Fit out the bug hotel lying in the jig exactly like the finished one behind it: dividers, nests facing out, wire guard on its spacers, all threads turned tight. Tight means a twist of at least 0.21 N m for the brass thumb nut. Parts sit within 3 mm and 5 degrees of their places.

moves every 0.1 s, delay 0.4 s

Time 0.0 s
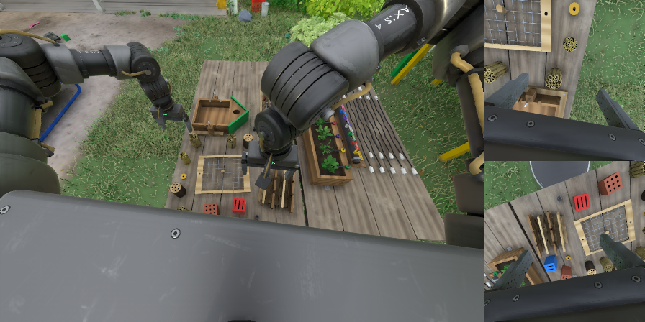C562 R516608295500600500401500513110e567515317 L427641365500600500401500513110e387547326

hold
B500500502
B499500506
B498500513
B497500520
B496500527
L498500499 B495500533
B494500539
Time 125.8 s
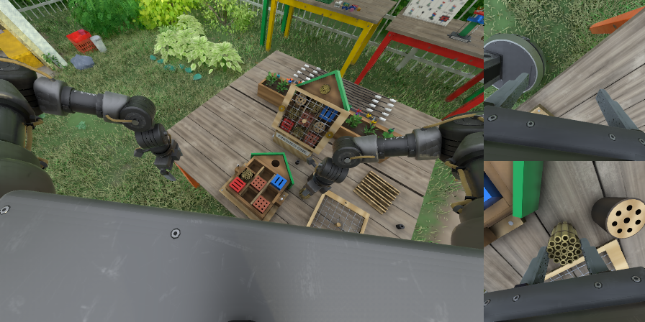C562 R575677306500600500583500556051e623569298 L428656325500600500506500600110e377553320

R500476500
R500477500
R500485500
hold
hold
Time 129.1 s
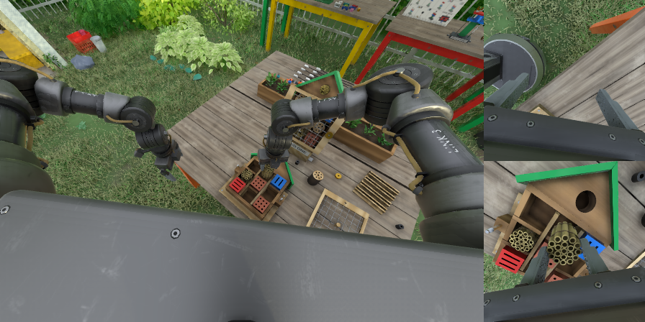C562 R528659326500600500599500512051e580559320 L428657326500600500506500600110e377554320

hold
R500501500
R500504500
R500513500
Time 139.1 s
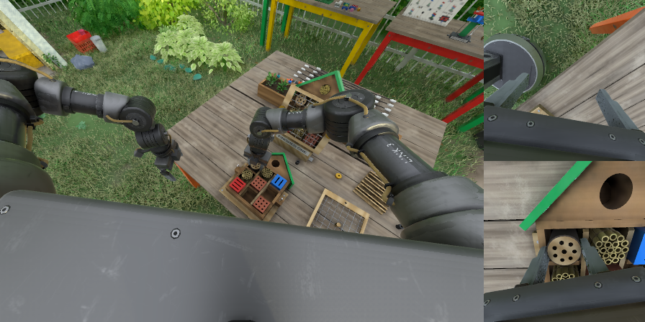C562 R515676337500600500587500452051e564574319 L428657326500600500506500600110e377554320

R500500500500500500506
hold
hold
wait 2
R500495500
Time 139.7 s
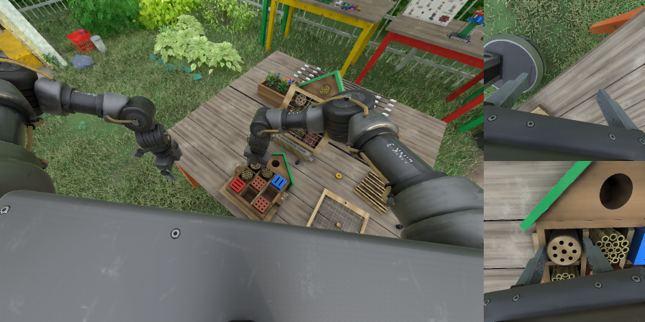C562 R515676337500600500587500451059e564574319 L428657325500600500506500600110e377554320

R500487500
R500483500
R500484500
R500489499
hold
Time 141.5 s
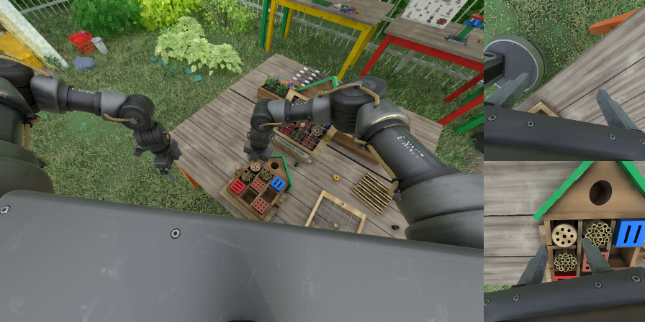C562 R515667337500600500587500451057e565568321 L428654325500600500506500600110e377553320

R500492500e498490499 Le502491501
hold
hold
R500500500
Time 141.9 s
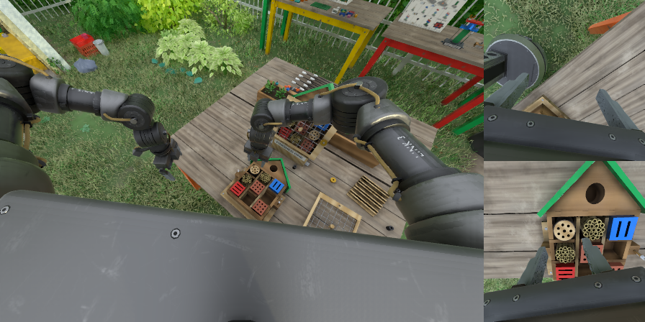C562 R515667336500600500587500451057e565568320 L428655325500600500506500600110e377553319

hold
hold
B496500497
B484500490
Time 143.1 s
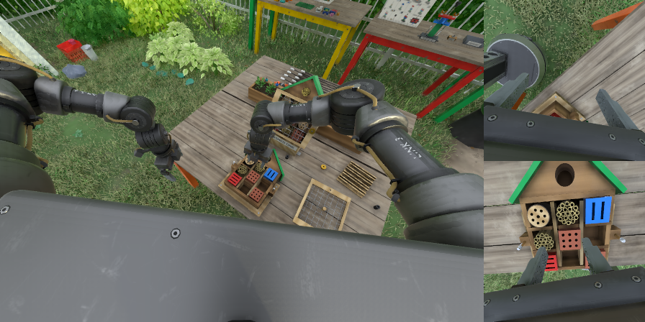C561 R515668338500600501587501451057e564568325 L428656327500600501506499600110e377553324

hold
hold
hold
hold
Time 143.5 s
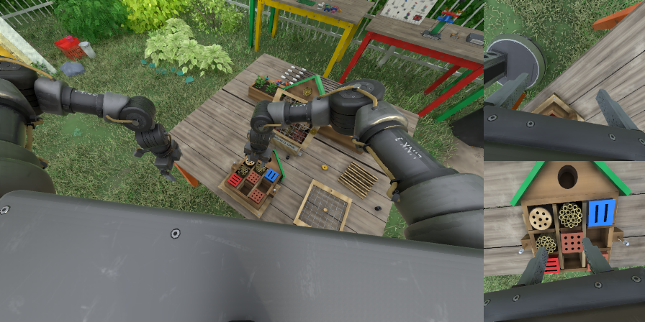C562 R515669335500600500587500451057e566568317 L428657324501600499506501600110e378553317

hold
hold
R508501484
R517504471
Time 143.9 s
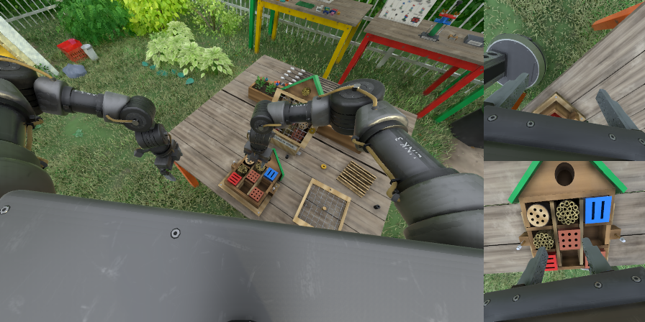C561 R515668337500600501587501451057e565568321 L428656326500600500506500600110e377553320

R523507462
R526508459
R527509456
R526509454
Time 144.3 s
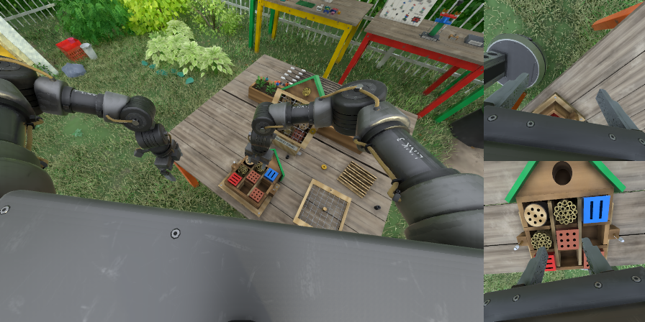C561 R517669333500600500587500452057e567568320 L428656326501600500506500600110e377553320

R526508453e524510492
R526508454
R527509455
R527509455
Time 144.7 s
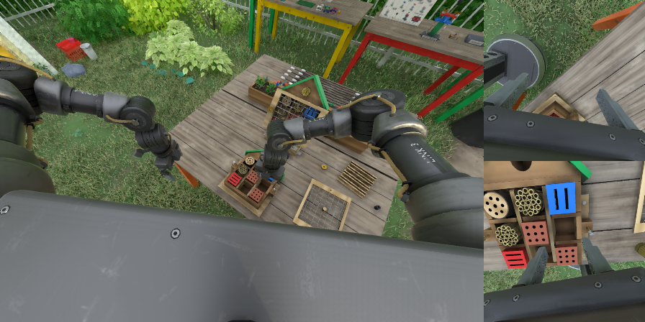C562 R527673315500600501587501451057e579572317 L428657325501600500506500600110e377553319

R526509455
R527509454
R527509455
R526509455
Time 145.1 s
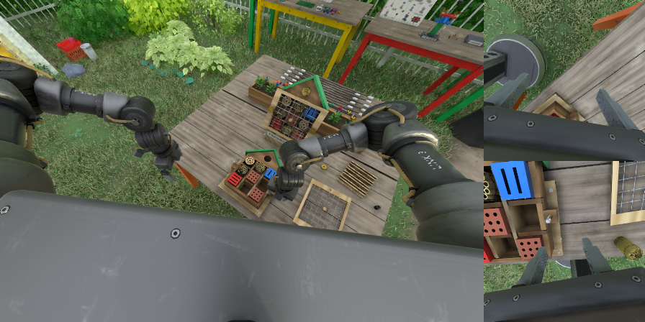C562 R539677294500600501587501451057e591579312 L428657326501600500506500600110e377553320

R526511455e527528471
R526513457e530529466
R521514465e529526465
R515513475e525522466
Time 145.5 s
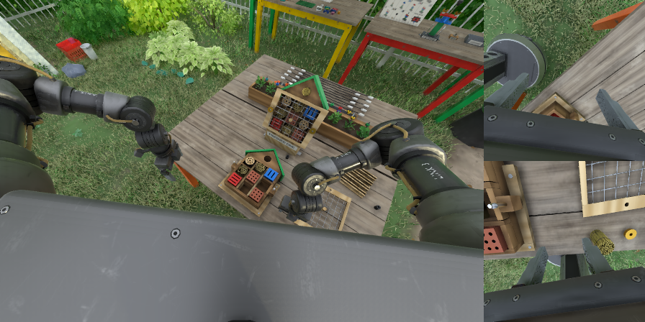C562 R549680278500600501587501451057e598585307 L428656326501600500506500600110e377553320

R508509487e516513476
Re506504491
hold
hold
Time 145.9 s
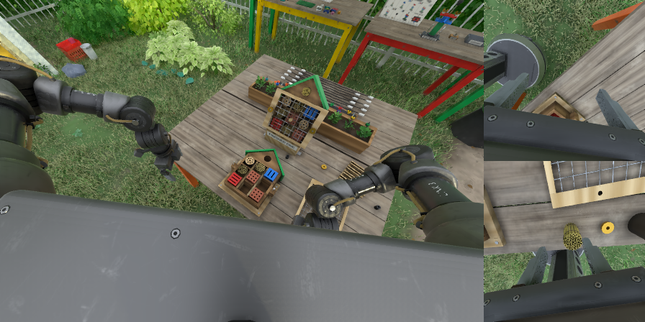C562 R558685262500600500587500451057e609596295 L428656326500600500506500600110e377553320

hold
R500509498
R500519498
R500522498
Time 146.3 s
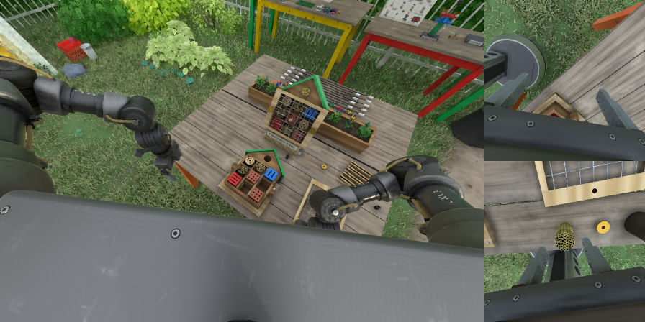C562 R560686260500600500587500451057e614599289 L428656325500600500506500600110e377553320

R501517500500500500500
R500510500
hold
hold
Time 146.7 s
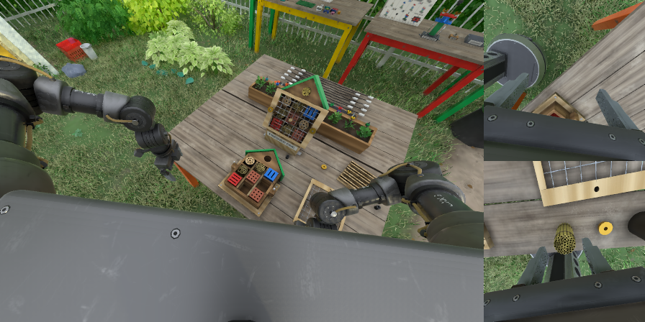C562 R560691260500600500587500452057e615601286 L428656326500600500506500600110e377553320

R500500500500500500476
hold
hold
hold
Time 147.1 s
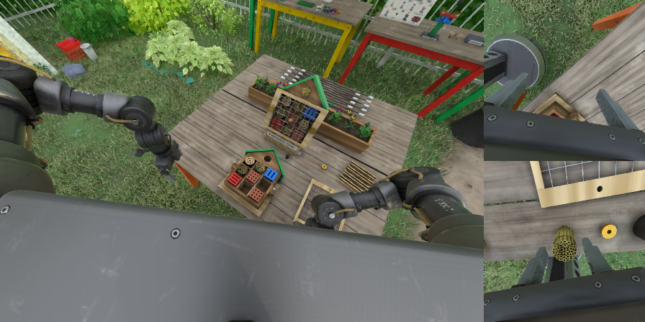C562 R560695260500600500587500452057e616603283 L428656326500600500506500600110e377553320

hold
R500499499500500500494
hold
hold
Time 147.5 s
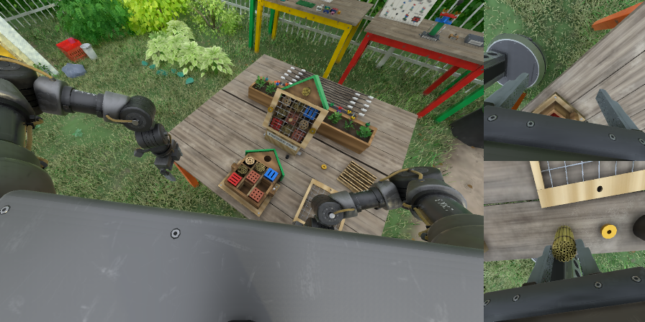C562 R560695260500600500587500452036e616603283 L428656326500600500506500600110e377553320

R500499500
R500491500
R500481500
R500476500
R500478500
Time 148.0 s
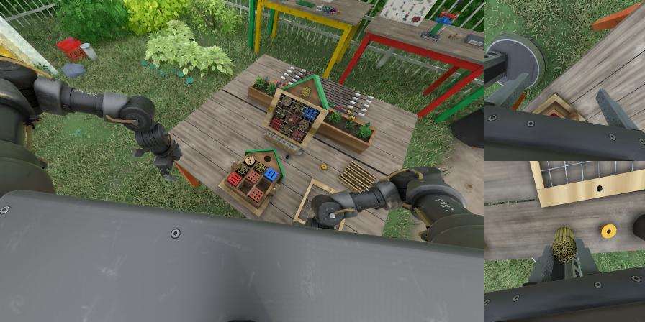C562 R560695259500600500587500452036e616603283 L428656326500600500506500600110e377553320

R500486500
hold
hold
hold
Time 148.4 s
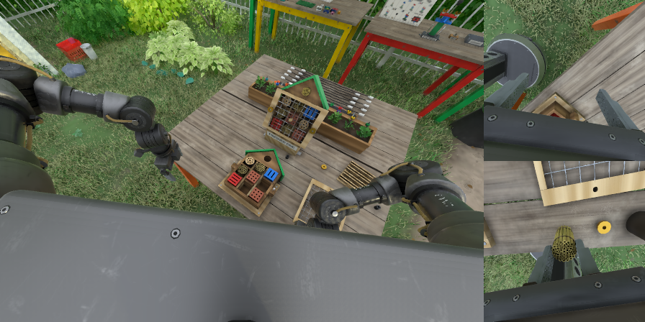C562 R560687259500600500587500452036e615601286 L428656326500600500506500600110e377553320

R497488511500502500500
R493476523500504500500
R489472536500505500500
R487476545499506500500
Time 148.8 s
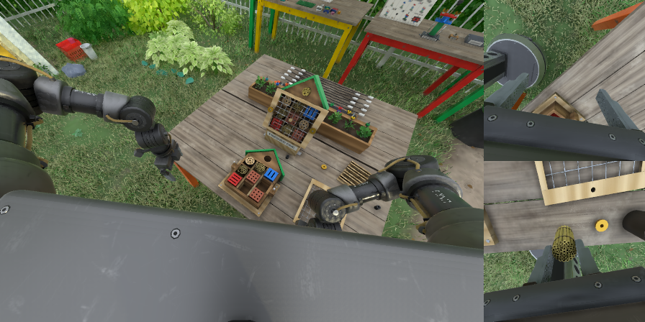C562 R560685259500600500587500452036e613600289 L428656326500600500506500600110e377553320

R486481551499506500500
R487487552500506500500e492471519
R487492553501506500500
R486495554501506500500
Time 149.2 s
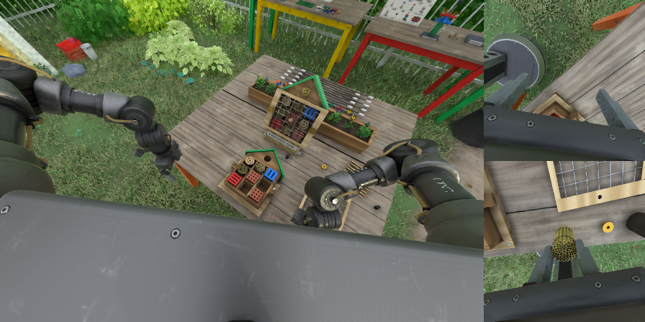C562 R557676270500600500585500447036e609592297 L428656326500600500506500600110e377553320

R485497554500506500500
R486497554500506500500
R486498554500507500500
R487498554501507500500
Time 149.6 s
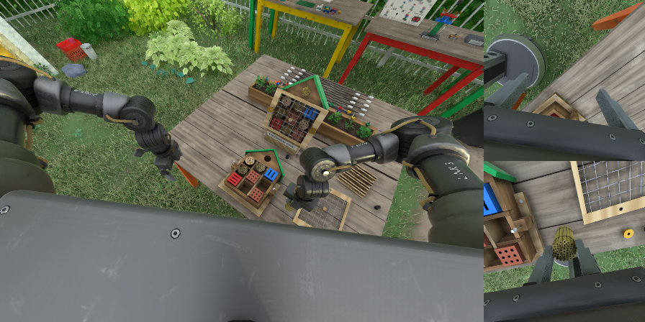C562 R551671292500600500580500439036e606580306 L428656326500600500506500600110e377553320

R486498555501506500500e478490512
R486498554501506500500e475490512
R486498554501506500500
R486500554501506500500
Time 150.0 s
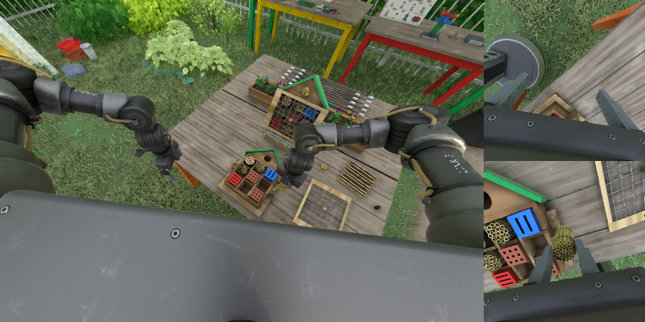C562 R545670314500600499573499432036e601576310 L428656326500600500506500600110e377553320

R486503554500506500500
R487507551500506500500
R491513539501505500500
R494516524501504500500
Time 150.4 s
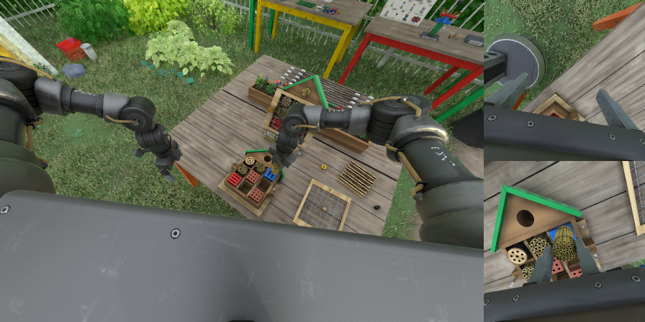C562 R540670337500600500568500426036e590573315 L428657326500600500506500600110e377553320

R498512511
R500505504
hold
hold
